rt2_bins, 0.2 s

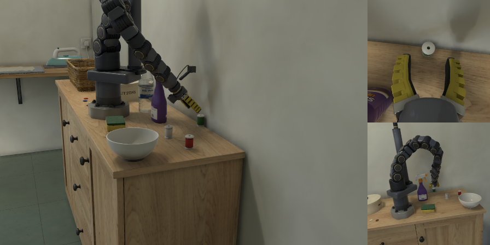R 14 363 80, -49 48 -73, 69 72 1, 54. Camera 1244 775 412, -90 -32 -29, -35 94 3

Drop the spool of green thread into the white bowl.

0 127 128 127 130 129 128 104
